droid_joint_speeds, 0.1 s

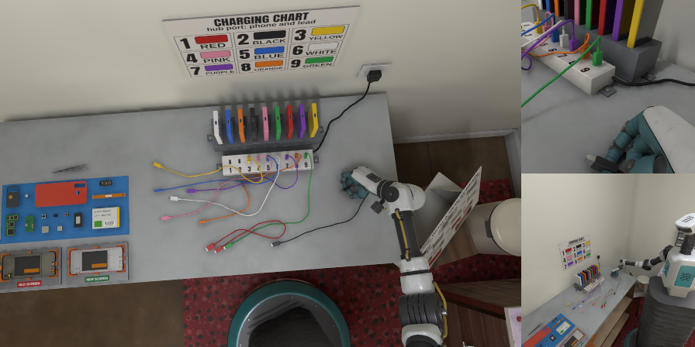R joints 22 35 55 76 -58 -28, 501 -413 816, 1 49 -87, 100 3 3, 0, tips 18 35 105, 19 53 108, 7 45 63, -10 42 56, -22 41 51. Torso joints 430. Base. Camera 465 -107 2091, 15 -7 -99, -44 -90 -1

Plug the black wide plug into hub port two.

[-0.21, 0.10, 0.47, -0.05, -0.02, 0.37, 1.00, -0.004, -0.010, 0.010, -0.007, 0.005, 0.011, 0.000, 0.000, 0.000, 0.000, 0.000, 0.000, 0.000, 0.000, 0.000, 0.001, 0.000, 0.000, 0.00]
